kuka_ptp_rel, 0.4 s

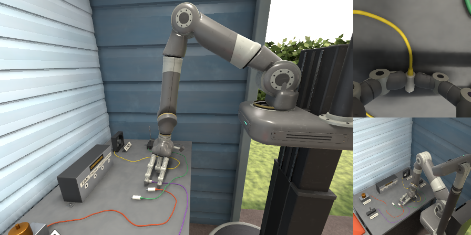R joints 5 53 1 120 -27 -1 -65, 521 -20 4, 15 2 -99, 3 100 2, 8, tips 0 -19 157, 30 122 159, 0 12 159, -30 122 159. Torso joints 932. Base. Camera 310 646 509, 17 -93 -31, -98 -18 -2

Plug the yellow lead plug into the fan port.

PTP_REL {A1 0.27, A2 -1.68, A3 0.83, A4 0.35, A5 -0.41, A6 1.70, A7 -0.24}
GRIP(0.0)
SET_thumb({thumb_x 0.0, thumb_y 6.1, thumb_z -4.3})
SET_index({index_x 0.0, index_y -6.6, index_z 5.1})
SET_middle({middle_x 0.0, middle_y -8.4, middle_z -6.8})
SET_ring({ring_x 0.0, ring_y -7.8, ring_z 6.1})
